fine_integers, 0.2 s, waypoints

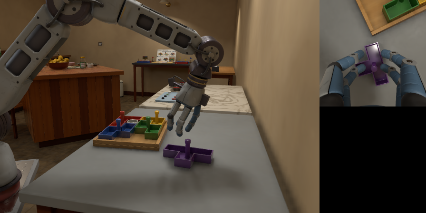R 879 -49 102, -22 25 -94, 75 66 0, 36, tips 19 -26 146, 18 26 147, -18 25 146, -18 -25 146. Camera 611 -798 360, 25 94 -23, 97 -26 0
87948,-4946,10236,-11673,-25692,-1997,3557,1885,-2572,14613,1842,2586,14651,-1842,2547,14623,-1842,-2538,14622

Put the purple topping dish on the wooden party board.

90160,-7603,10319,-10806,-26459,-1551,3520,1885,-2495,14670,1842,2432,14659,-1842,2513,14632,-1842,-2476,14628
